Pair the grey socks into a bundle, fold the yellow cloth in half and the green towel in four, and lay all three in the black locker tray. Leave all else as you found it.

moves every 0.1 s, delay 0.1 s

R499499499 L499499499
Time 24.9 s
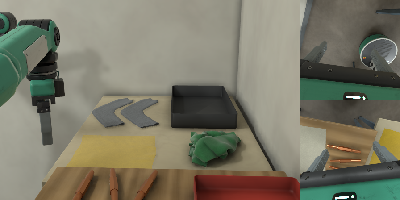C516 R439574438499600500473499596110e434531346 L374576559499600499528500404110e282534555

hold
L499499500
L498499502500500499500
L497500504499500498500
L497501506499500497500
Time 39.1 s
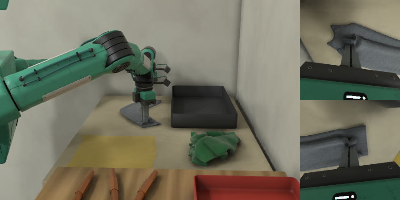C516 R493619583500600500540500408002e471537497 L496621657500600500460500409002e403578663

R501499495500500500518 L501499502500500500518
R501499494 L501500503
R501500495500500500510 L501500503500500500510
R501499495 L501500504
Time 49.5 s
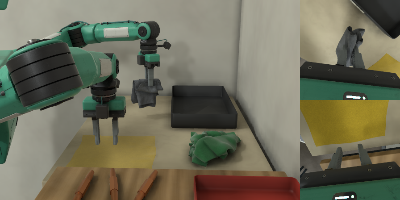C516 R466599482500600500600500494039e454529391 L498588604500600501537501407014e417541650

L538494535513524494500e512496488
L541492538514526493500e512496488
L541492539515527493500e511498489
L541492539515528493500e511501490
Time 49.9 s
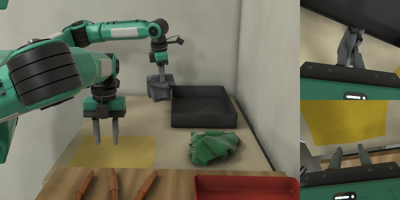C516 R466599482500600500600500494039e454529391 L513586617510598516507515401014e421540645

L542492539515528493500e510503491
L542492539515528493500e510505492
L542493539515528493500e509507493
L542497539515528492500e511510494
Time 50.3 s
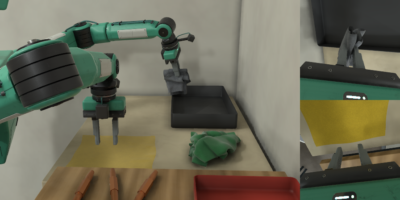C516 R466599482500600500600500494039e454530391 L530584633528592527471535411014e425540642

L543503537515528492500e510515494
L542512534515528493500e513521493
L541522531515528493500e515526492
L537533525515528492500
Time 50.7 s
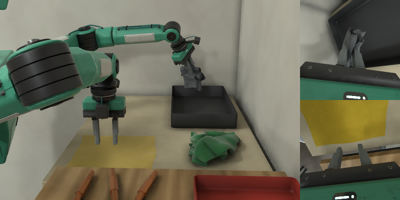C516 R466599482500600500600500494039e454529391 L548585648547583530444554437014e429546639

L532539518514527492500
L522535512512522494500
L513528506509515496500
L501522501505508497500
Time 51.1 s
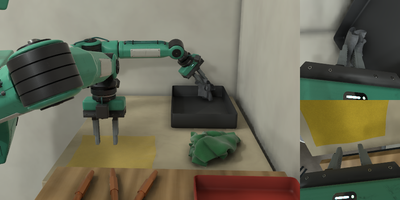C516 R466599482500600500600500494039e454529391 L562600656564573523433568471014e433558638

L492522497
L487522496
L487522495e492506509
L489517497e496503506
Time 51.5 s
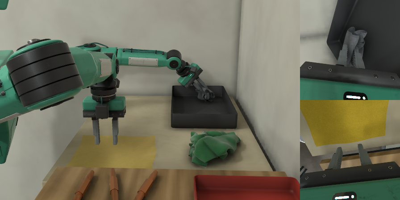C516 R466599482500600500600500494039e454529391 L561608656568570522433571478014e430563642

L492510498
L495505499
hold
L499500499500501501500
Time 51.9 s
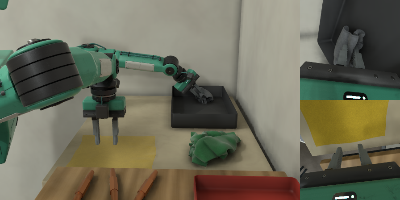C516 R466599482500600500600500494039e454529391 L558615655568570522433571478014e428564645

hold
hold
hold
L496495499500500500510
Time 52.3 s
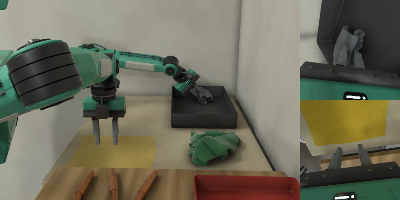C516 R466599482500600500600500494039e454529391 L558615654567571521432571478014e428564644

L493491498500500500526
L491489498
L491488497
L489480496
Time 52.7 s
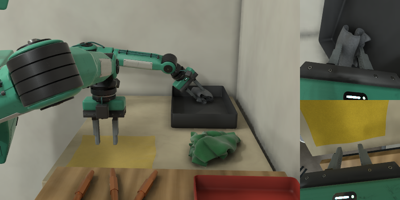C516 R466599482500600500600500494039e454529391 L555612654567571521432571478040e426562646

L486470494
L479458491500501501500
L472452484500501503500e482474511
L466458472499503506500e483473509
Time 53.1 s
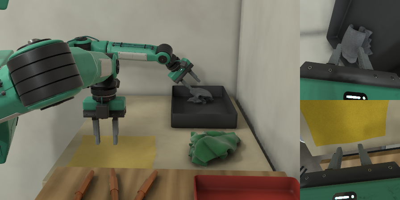C516 R466599482500600500600500494039e454529391 L549599651567572521432570479040e420557651

L462471461499504509500e486477506
L461488453499505511500e490486504
L462499449498505512500e494489501
L462506447498505512500e498492499
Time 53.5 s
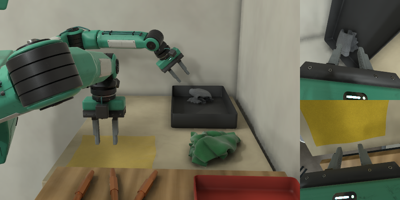C516 R466599482500600500600500494039e454529391 L533589635559579517423561482040e413547655

L462507447498505511500e501491497
L462507447498505511500
L462507447498505512500
L463507446498506512500
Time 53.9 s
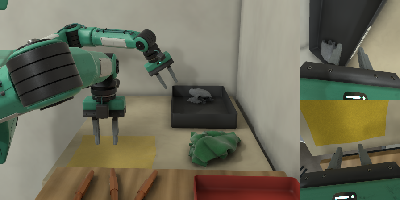C516 R466599482500600500600500494039e454529391 L518592613546588511413548486040e411543655

L463507446499506512500
L462508447499505511500e513493488
L462507447498505511500e514492486
L462507447498505512500e517495484
